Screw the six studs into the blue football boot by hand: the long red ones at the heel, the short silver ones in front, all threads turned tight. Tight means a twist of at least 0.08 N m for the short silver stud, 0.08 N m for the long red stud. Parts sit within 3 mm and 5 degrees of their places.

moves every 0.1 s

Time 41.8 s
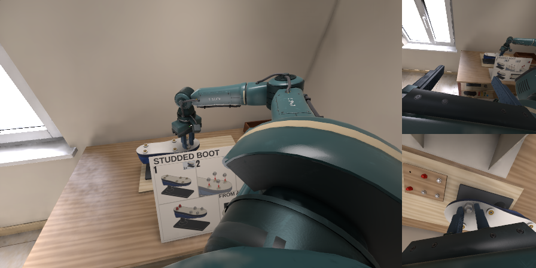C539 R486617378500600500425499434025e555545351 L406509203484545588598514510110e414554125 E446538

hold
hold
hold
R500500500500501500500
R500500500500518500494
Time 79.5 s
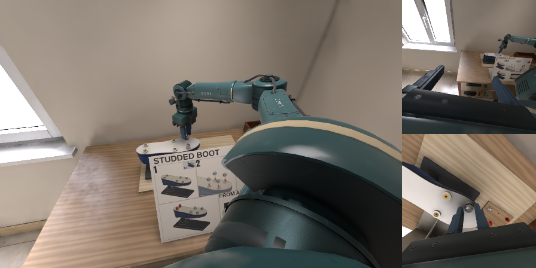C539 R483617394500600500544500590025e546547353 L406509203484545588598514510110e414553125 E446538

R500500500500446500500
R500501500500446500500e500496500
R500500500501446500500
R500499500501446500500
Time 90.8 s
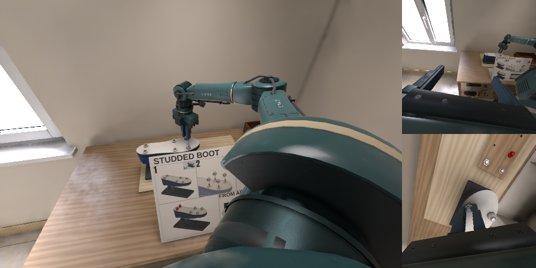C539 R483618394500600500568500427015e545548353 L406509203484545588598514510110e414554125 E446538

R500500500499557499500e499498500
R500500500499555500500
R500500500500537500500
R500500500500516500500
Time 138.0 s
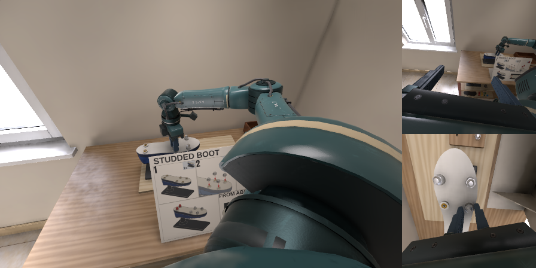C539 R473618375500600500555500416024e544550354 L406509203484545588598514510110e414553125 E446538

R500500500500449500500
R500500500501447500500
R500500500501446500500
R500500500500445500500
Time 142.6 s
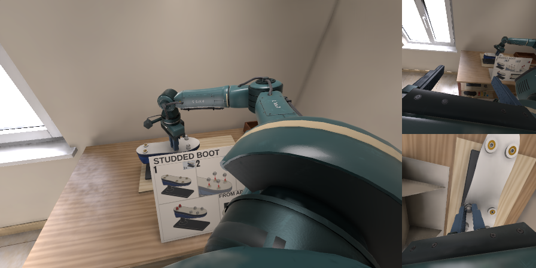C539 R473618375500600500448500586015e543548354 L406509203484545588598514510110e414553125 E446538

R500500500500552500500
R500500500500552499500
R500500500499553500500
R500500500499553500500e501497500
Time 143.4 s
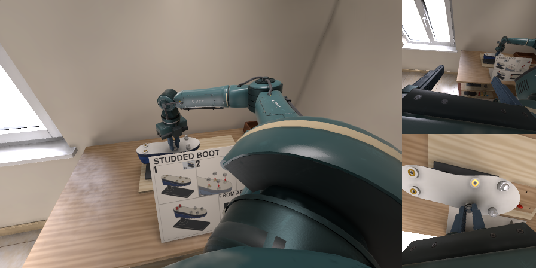C539 R473618375500600500585500552015e543548354 L406509203484545588598514510110e414553125 E446538

R500500500499552500500
R500500500500552500500
R500500500500553500500
R500500500499552500500e500499500
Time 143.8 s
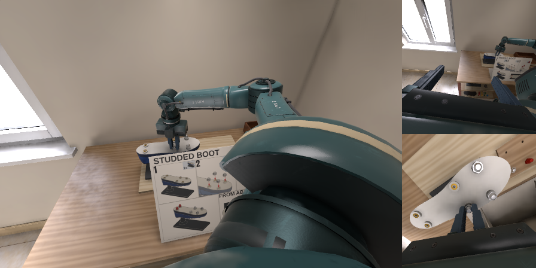C539 R473618375500600500598500478015e543549354 L406509203484545588598514510110e414553125 E446538

R500500500499545500500
R500500500499534500500
R500500500500525500500
R500500500500519500500
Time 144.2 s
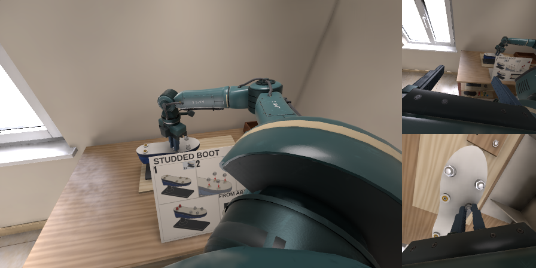C539 R473618375500600500572500431015e543549354 L406509203484545588598514510110e414554125 E446538

R500500500500514500500
R500500500500509500500
R500500500500505500500
hold
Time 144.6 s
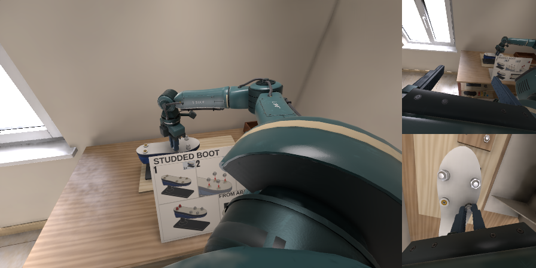C539 R473618375500600500562500421015e543549354 L406509203484545588598514510110e414554125 E446538

hold
R500500500500501500513
hold
hold
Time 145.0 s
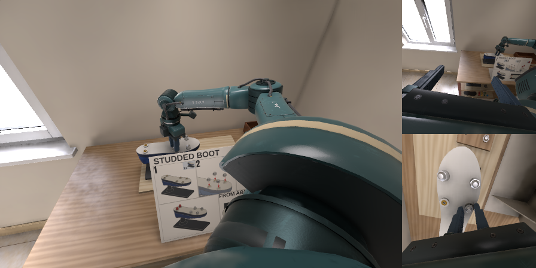C539 R473618375500600500561500421028e543549354 L406509203484545588598514510110e414554125 E446538

hold
R500495500500499500500
R501482500500497500500
R510474501500491500500
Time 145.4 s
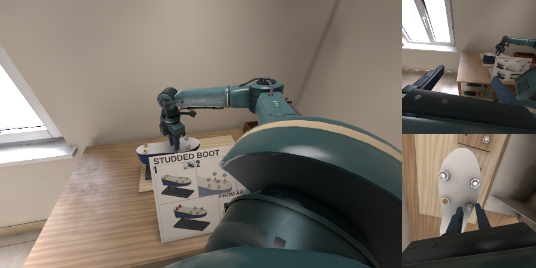C539 R473615375500600500562500422028e544549353 L406509203484545588598514510110e414554125 E446538

R530480503500482500500
R547491506500475500500
R555498507500472500500
R556500506500472500500
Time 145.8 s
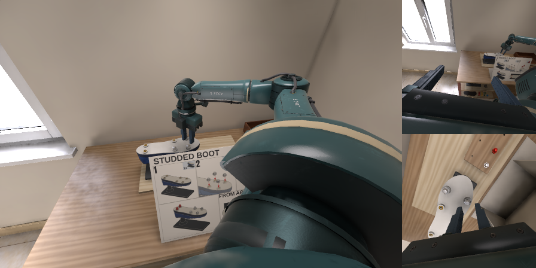C539 R490609377500600500584500446028e559545349 L406509203484545588598514510110e414554125 E446538

R555502506500472500500
R551509506500472500500
R546522506500471500500
R535535505501471500500
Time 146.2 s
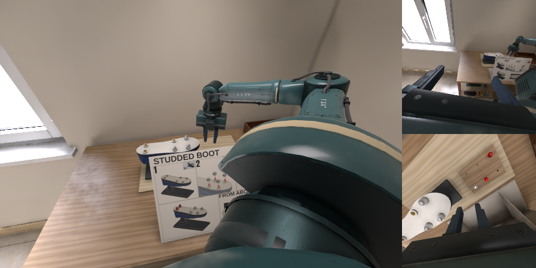C539 R512614380499600499599501486028e574541341 L406509203484545588598514510110e414554125 E446538

R521547503501471499500
R509553502501476499500
R502554501500486500500
R500546500500495500500
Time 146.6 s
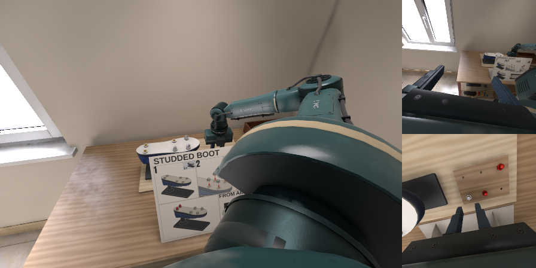C539 R518635380500600500598500519028e571543343 L406509203484545588598514510110e414554125 E446538

R499535500
R499521500
R500510500
hold
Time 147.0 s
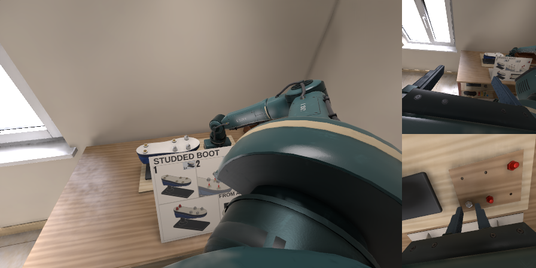C539 R518646380500600500598500520028e567547345 L406509203484545588598514510110e414554125 E446538

hold
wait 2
R499506500
R499511499
R500513499
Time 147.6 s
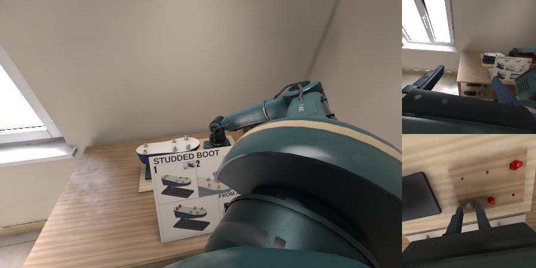C539 R517648380500600500598500520028e566548346 L406509203484545588598514510110e414554125 E446538

R500512500
R500510500
R500506500
hold
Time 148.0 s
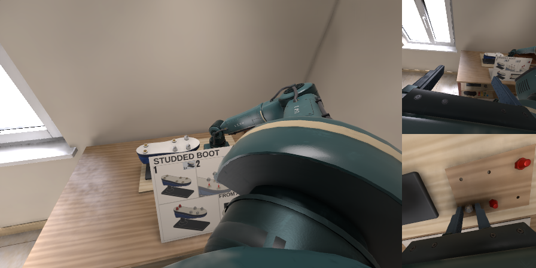C539 R518652380500600500598500520028e565549346 L406509203484545588598514510110e414554125 E446538

hold
R500500500
hold
R500500500500500500472
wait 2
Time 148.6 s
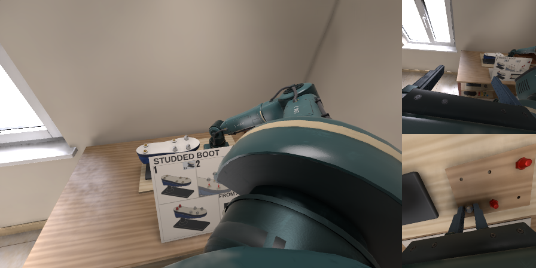C539 R517653380500600500598500520018e564550346 L406509203484545588598514510110e414554125 E446538

hold
hold
hold
R500489500
R500475500
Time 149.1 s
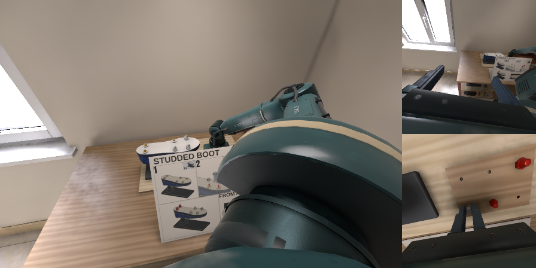C539 R517651380500600500598500520015e565549346 L406509203484545588598514510110e414554125 E446538

R501461500
R501451500500497500500
R501449500500484500500
R500453499500469500500
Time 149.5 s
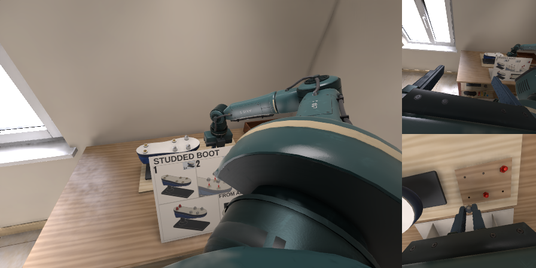C539 R518632380500600500596500529015e573542342 L406509203484545588598514510110e414554125 E446538

R498456500500456500500
R494458501500449500500
R485464503500447499500
R476471505500446499500
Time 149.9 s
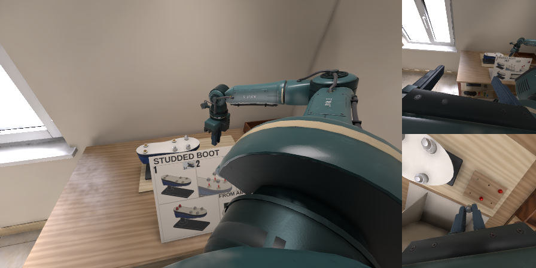C539 R514614381500600500554500584015e575540340 L406509203484545588598514510110e414554125 E446538

R467481507500445500500
R461490507500446500500
R459496508500447500500
R459499508500446500500e466508517
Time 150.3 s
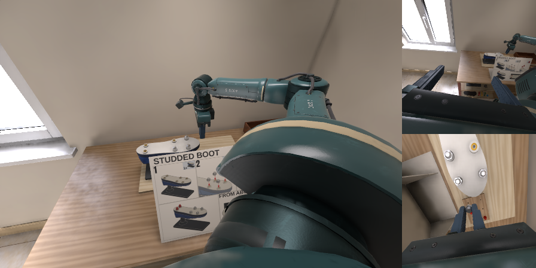C539 R499608384500600499476501597015e564545347 L406509203484545588598514510110e414554125 E446538

R460501508501446500500
R458500509501446501500
R459501508500447500500
R460500508501448500500
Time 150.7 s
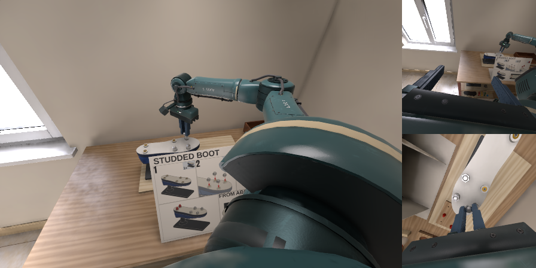C539 R483608387500600499419501558015e547548353 L406509203484545588598514510110e414554125 E446538

R467500506501457501500
R476500505501468501500
R487499503500482500500
R495499501500493500500
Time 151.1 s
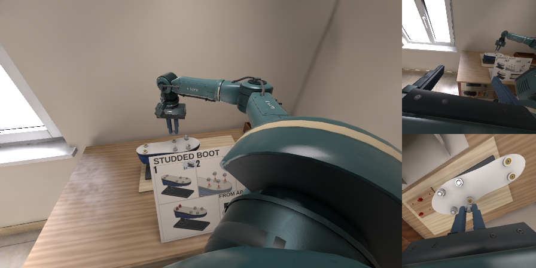C539 R470608390501600500400501504015e536549355 L406509203484545588598514510110e414554125 E446538

R499500500
hold
hold
R500508499
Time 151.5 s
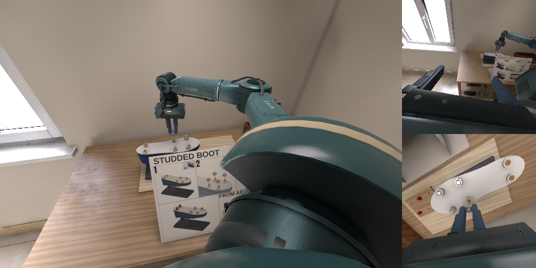C539 R470609390500600500400500503015e536549355 L406509203484545588598514510110e414554125 E446538

R499515499
R499517499
R500515500
R500511500
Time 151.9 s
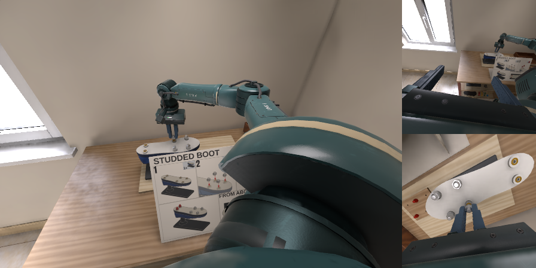C539 R470615390500600500400500503015e535552354 L406509203484545588598514510110e414554125 E446538

R500508500
R500506500
R500504500
hold
hold
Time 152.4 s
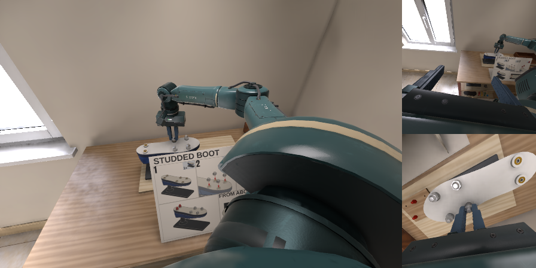C539 R470617390500600500400500503015e535553354 L406509203484545588598514510110e414554125 E446538

R500502500500523500500
R500501500500547500500
R500501500500557500500
R500501500499556500500e501497500
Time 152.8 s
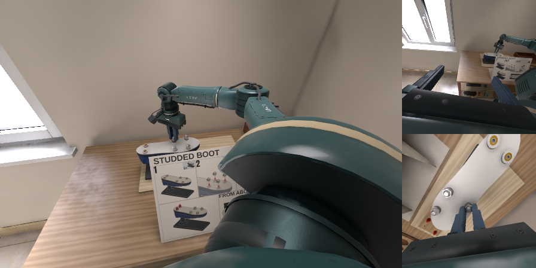C539 R470617390500600500416500554015e535553354 L406509203484545588598514510110e414554125 E446538

R500501500499556500500
R500501500499557500500
R500501500499557500500
R500500500499556500500
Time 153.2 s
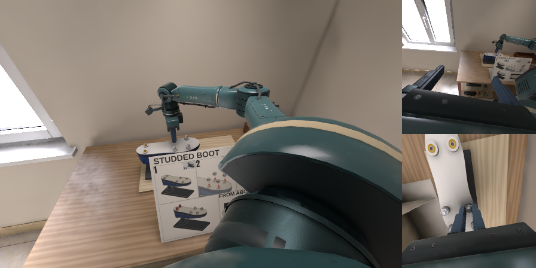C539 R470617390500600500484500599015e536553354 L406509203484545588598514510110e414554125 E446538

R500500500499556499500
R500500500499557499500
R500500501499557500500
R500500501499556500500
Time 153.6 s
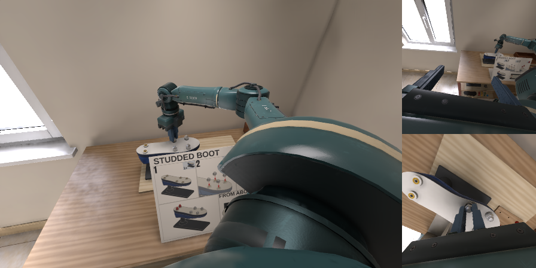C539 R470617389500600500563500578015e536553354 L406509203484545588598514510110e414554125 E446538

R500500501499556500500
R500499501500557500500
R500499501500556499500
R500499501499557500500
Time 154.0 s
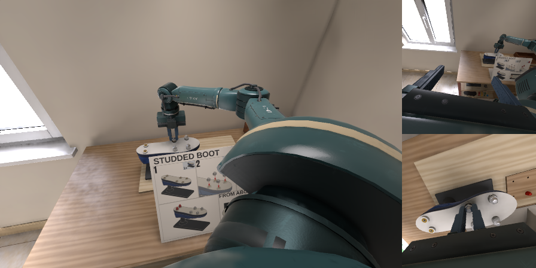C539 R470617389500600500600500506015e536554354 L406509203484545588598514510110e414554125 E446538

R500499501499556500500e501497500
R500499501500557499500
R500499501500556499500
R500498501499556500500
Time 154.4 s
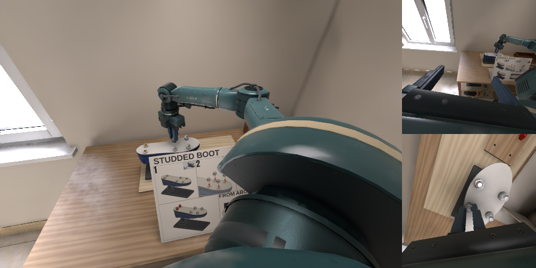C539 R470617389500600500571500430015e536554354 L406509203484545588598514510110e414554125 E446538

R500498501499556500500
R500498501499554500500
R500498501500533500500
R500498501500512500500
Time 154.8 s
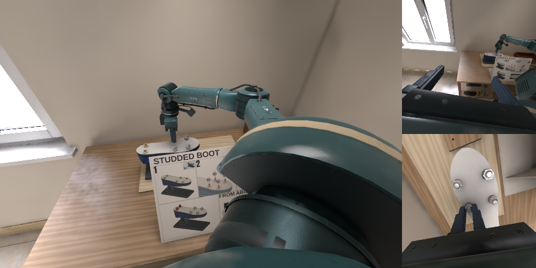C539 R470617389500600500510500400015e536554354 L406509203484545588598514510110e414554125 E446538

hold
hold
R500500500
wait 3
R500500500500500500510
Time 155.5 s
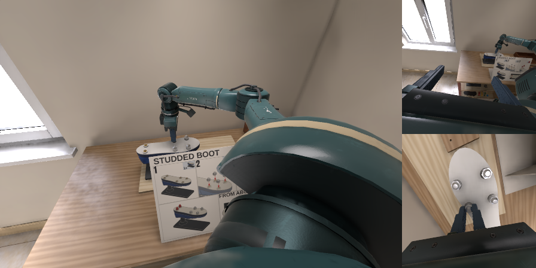C539 R470617389500600500508500400015e536554354 L406509203484545588598514510110e414554125 E446538

hold
hold
hold
R500500500500498500500
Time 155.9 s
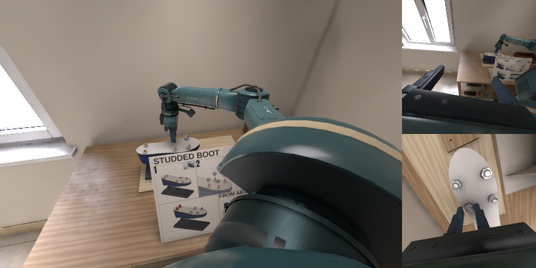C539 R470617389500600500508500400025e536554354 L406509203484545588598514510110e414554125 E446538

R500499500500482500500
R500499500501461500500
R500499500501449500500
R500499500501447500500
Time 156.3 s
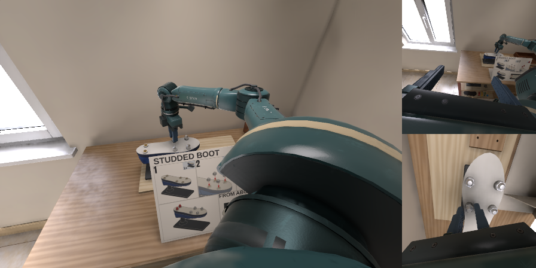C539 R470617389500600500561500421025e536554354 L406509203484545588598514510110e414554125 E446538

R500500500500446500500
R500501500500445500500
R500500500501446500500
R500500500501446501500
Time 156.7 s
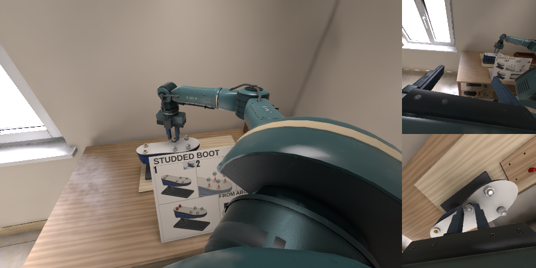C539 R470617389500600500599500489025e536554354 L406509203484545588598514510110e414554125 E446538

R500500500500446500500
R500501500500446500500
R500500500501446501500
R501500500501446501500e501496501
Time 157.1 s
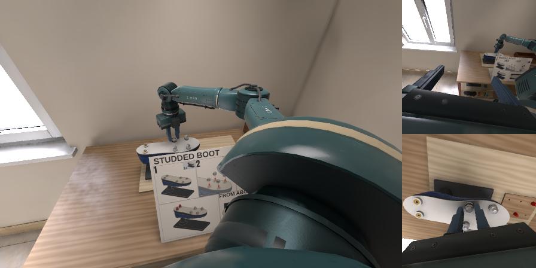C539 R470617389500600500576500565025e536554354 L406509203484545588598514510110e414554125 E446538

R501500500501446500500
R500500500500446500500
R500500500500446500500
R500500500500446500500
